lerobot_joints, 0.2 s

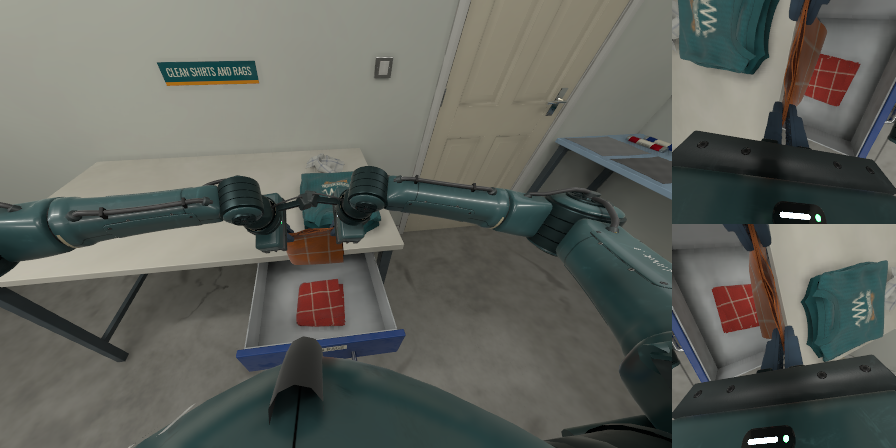R joints 74 33 -81 109 54 -75 -16, 505 -55 991, 46 21 -86, 88 0 47, 4. L joints 85 34 -94 110 59 -67 -11, 501 59 989, 46 -21 -86, -88 1 -47, 7. Torso joints 446. Base. Head -7 43. Camera 112 -10 1380, 73 -9 -68, -12 -99 0
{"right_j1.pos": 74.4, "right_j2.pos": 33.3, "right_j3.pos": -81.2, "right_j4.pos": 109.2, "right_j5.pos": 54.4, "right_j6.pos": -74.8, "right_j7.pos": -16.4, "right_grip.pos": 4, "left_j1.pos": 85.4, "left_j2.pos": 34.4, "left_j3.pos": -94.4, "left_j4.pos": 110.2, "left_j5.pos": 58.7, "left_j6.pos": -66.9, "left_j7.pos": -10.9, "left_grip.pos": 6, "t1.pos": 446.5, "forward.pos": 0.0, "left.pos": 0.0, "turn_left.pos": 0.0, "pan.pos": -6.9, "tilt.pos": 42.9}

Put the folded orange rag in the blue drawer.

{"right_j1.pos": 73.1, "right_j2.pos": 33.0, "right_j3.pos": -81.9, "right_j4.pos": 107.7, "right_j5.pos": 53.1, "right_j6.pos": -73.3, "right_j7.pos": -17.0, "right_grip.pos": 0, "left_j1.pos": 83.8, "left_j2.pos": 33.9, "left_j3.pos": -95.1, "left_j4.pos": 108.7, "left_j5.pos": 57.2, "left_j6.pos": -65.6, "left_j7.pos": -11.1, "left_grip.pos": 7, "t1.pos": 446.4, "forward.pos": 0.0, "left.pos": -0.1, "turn_left.pos": 0.0, "pan.pos": -7.0, "tilt.pos": 43.0}
